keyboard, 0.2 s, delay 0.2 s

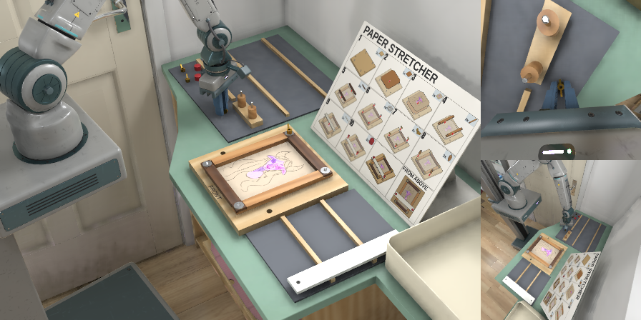R -118 1045 1453, 0 100 -1, -54 0 -84, 12. Base. Camera 1065, -4 64 76, 100 7 0

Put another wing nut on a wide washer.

> d1 r26 s2 x12
